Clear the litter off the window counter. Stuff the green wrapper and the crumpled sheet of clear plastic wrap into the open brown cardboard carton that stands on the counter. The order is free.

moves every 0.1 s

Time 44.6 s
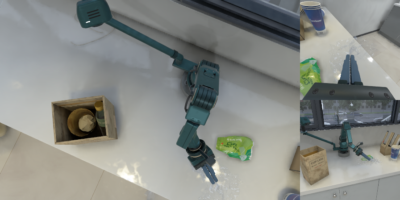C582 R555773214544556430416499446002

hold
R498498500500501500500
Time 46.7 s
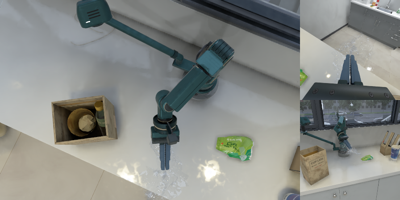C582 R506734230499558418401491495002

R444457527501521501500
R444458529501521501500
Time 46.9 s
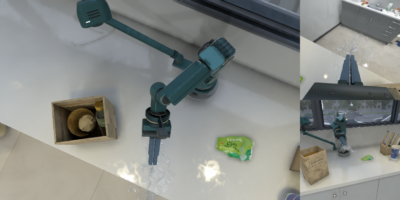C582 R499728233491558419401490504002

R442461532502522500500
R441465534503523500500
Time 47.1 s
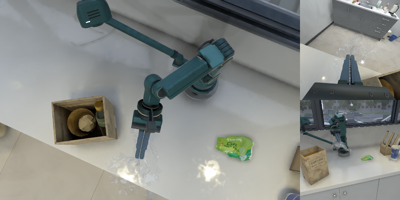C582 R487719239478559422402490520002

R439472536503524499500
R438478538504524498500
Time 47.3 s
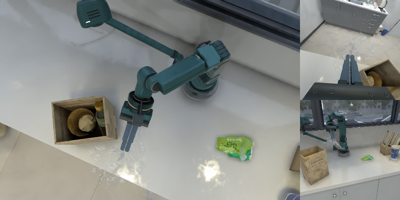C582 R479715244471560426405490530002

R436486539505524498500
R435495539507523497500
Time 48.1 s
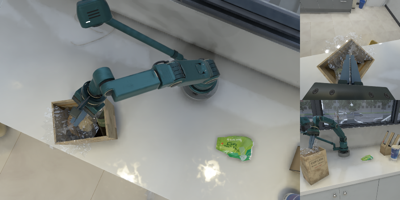C582 R437727264451578462428489569002

R489550497509504492500
R494548496508502492500
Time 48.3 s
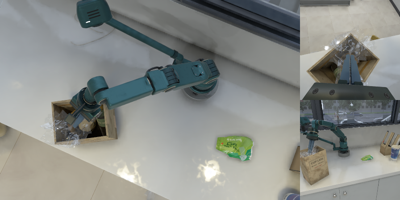C582 R435736264454583468429488570002

R497548497508502492500
R498546497507501492500
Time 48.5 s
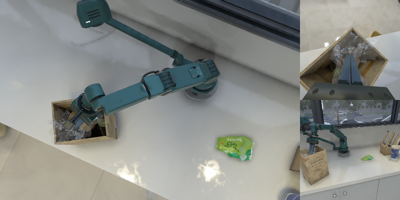C582 R435745263458586472430488570002

R499538498506501493500
R500528499504500495540
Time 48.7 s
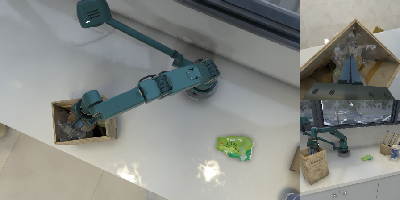C582 R434752263462589476430489570002

R501516499502500497540
R501507500501500499540
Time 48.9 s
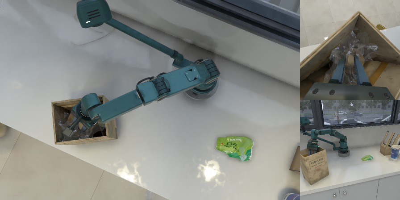C582 R434755263464590477429489570026

hold
hold
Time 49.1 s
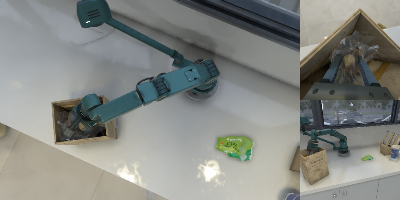C582 R434756263464591478429489570050

hold
hold
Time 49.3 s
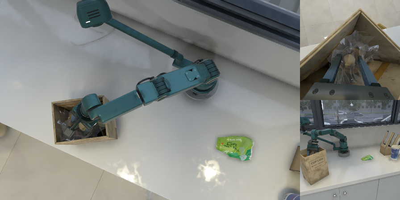C582 R435756263464591478429489570050

hold
hold
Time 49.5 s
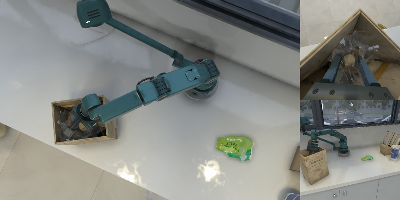C582 R435756263464591478429489570050

hold
hold
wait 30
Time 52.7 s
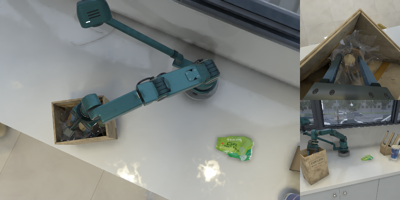C582 R435756263464591478429489570050

hold
hold
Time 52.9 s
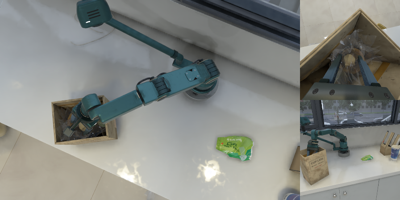C582 R435756263464591478429489570050

hold
hold
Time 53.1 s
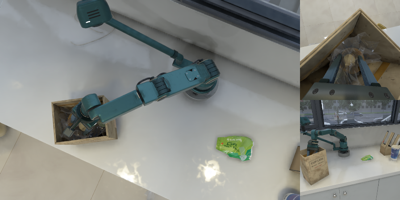C582 R435756263464591478429489570050

hold
hold
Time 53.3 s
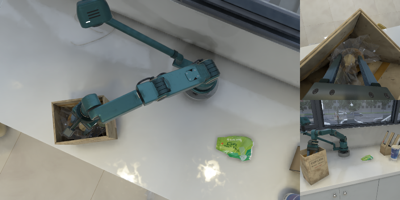C582 R435756263464591478429489570050

hold
hold
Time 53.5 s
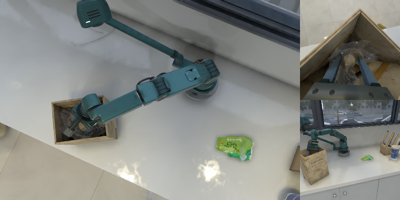C582 R435756263464591478429489570050

hold
hold
hold
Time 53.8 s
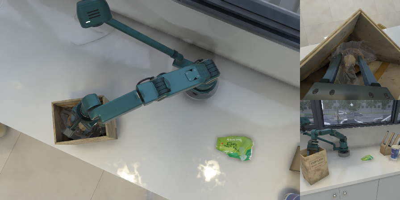C582 R435756263464591478429489570050

R500486499497498502500
R501471499493496503500
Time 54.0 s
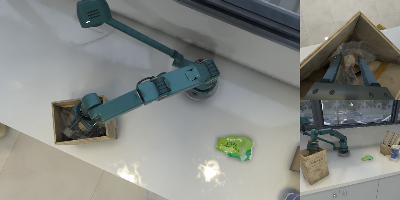C582 R435754263463590476429489569050

R503458500490494505500
R505454502488493506500
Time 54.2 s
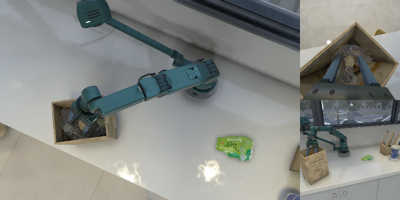C582 R435746263462587469426492567050

R508451503487491507500
R512448503485488507530
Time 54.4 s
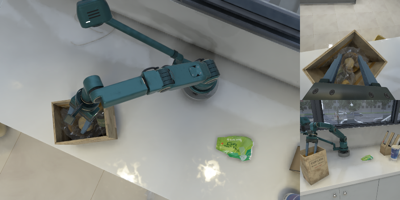C582 R436740263460584462424494565050

R522444499483483508500
R534443494481478508500
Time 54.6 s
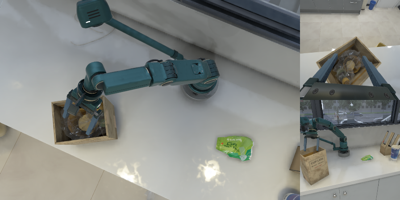C582 R440727263461575447417497555080

R548455486482475507500
R557470481484473505500
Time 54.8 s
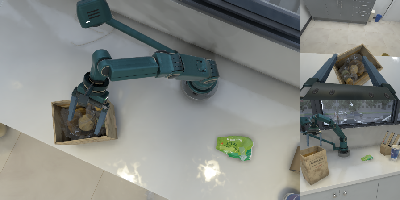C582 R449719261468567433409498542080

R564489477488472503500
R568503476492472501500
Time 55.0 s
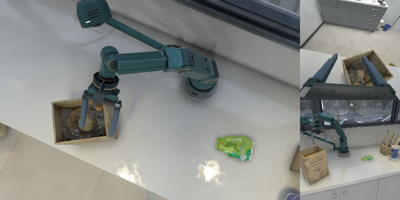C582 R460718257478562424404499527080

R571515476495472500500
R571523478497473499500
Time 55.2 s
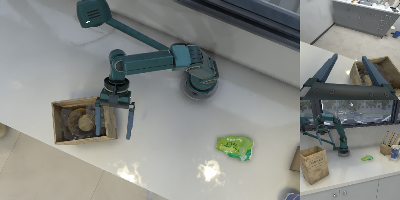C582 R473720253491559420401499510080

R570530480498474499500
R569534482499475499500
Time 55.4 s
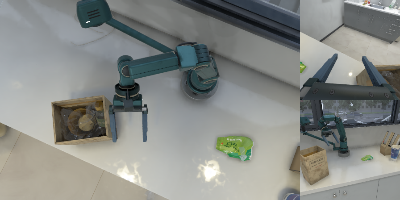C582 R482724250500558419400499499080

R568537484500476499500
R568538486501477499500
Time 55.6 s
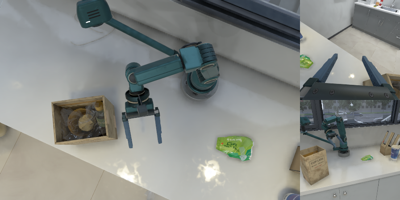C582 R494730247512557419401499485080

R567540488501477499500
R567540490501476499500
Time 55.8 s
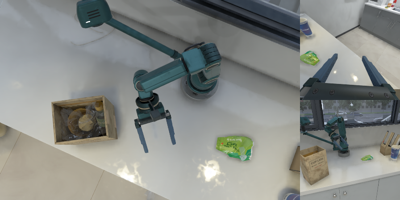C582 R505736245522558421404499472080

R566540492501476499500
R566540494501476499500
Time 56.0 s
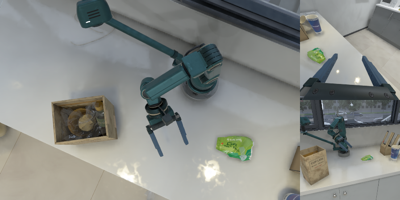C582 R520745243536557426410499456080

R567540496501477499500
R567540498501477500500
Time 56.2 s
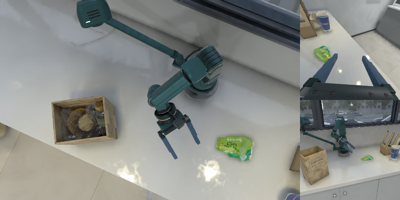C582 R531752243546557432417499444080

R567540500502476500500
R567540502502476500500
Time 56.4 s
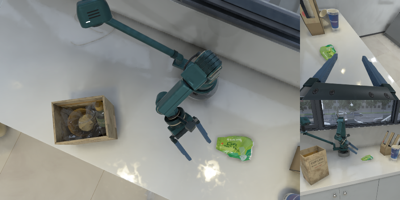C582 R543758242555558439426499433080

R567539504501476499500
R567539506501476499500
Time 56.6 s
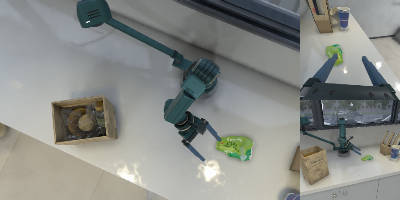C582 R555765243563557447436499423080

R563539507501477500500
R558538508501478500500
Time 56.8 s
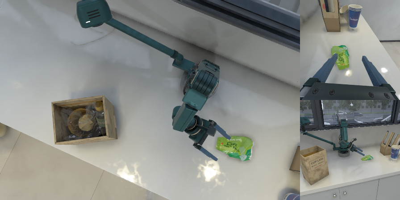C582 R566772244569557456447499415080

R547534508501481500500
R536527508501485500500
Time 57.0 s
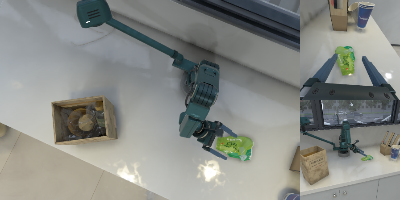C582 R574777245574557464457500410080

R522518506500491500500
R511510504
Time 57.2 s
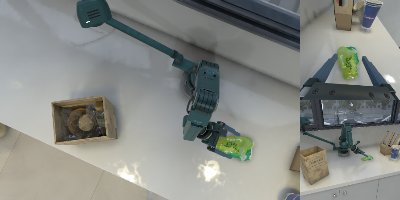C582 R577780246575557468461500408080

R504504502
R501501501501499500500
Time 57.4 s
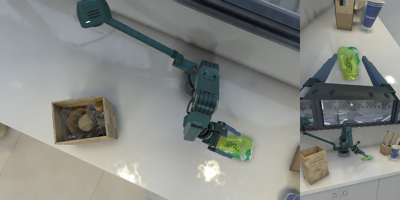C582 R578781246576557468462499408080

hold
hold
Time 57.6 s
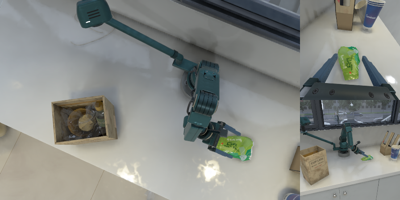C582 R578781247576558469462500407080

hold
R504511498
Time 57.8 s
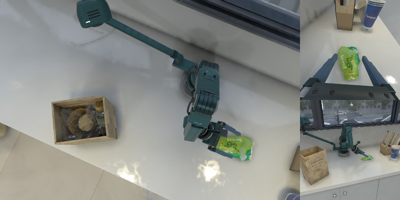C582 R578781247576558469462500407080

R508521496
R509527496
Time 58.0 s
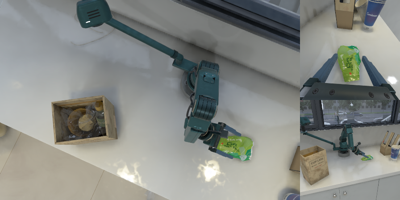C582 R579785246576557470463500407080

R507525498
R504519499
